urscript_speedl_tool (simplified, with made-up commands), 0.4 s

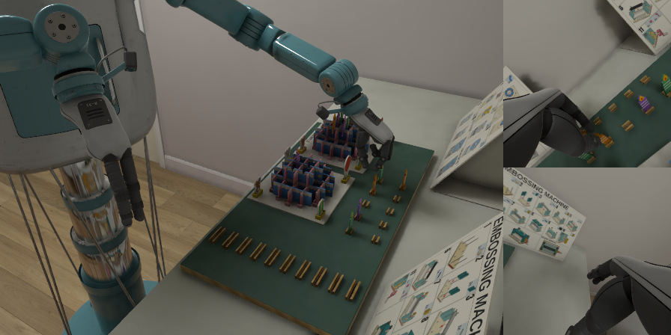R -193 381 504, 0 100 0, 48 0 -88, 96, tips 15 -12 123, 21 106 124, 4 106 125. L 270 604 883, 0 100 -1, -86 1 50, 1, tips 16 -35 125, 16 -58 126, 6 -43 74. Base. Camera 710, -1 56 83, 100 3 0

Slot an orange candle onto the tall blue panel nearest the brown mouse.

right: speedl(in_tool([0.000, 0.000, 0.000, 0.00, 0.00, 0.00]), a=5)
right: rq_move(0)
right: set_thumb([0.000, 0.000, 0.000])
right: set_index([0.000, 0.000, 0.000])
right: set_middle([0.000, 0.000, 0.000])
left: speedl(in_tool([-0.010, -0.025, 0.015, -0.03, -0.02, 0.01]), a=5)
left: rq_move(252)
left: set_thumb([0.000, 0.000, 0.000])
left: set_index([0.000, 0.000, 0.000])
left: set_middle([0.000, 0.000, 0.000])
set_base([0.000, 0.000, 0.000])
